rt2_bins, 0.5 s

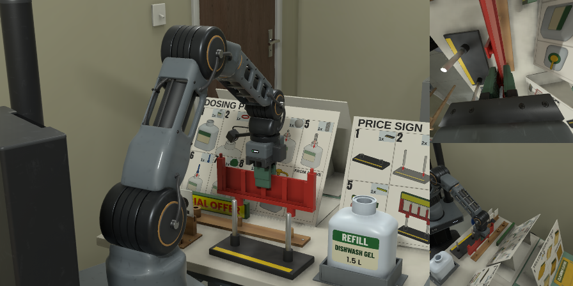R 504 180 144, 0 0 -100, 94 35 0, 12. Camera -455 -869 663, 59 76 -29, 79 -62 -2

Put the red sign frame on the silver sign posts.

0 83 85 179 128 128 117 255
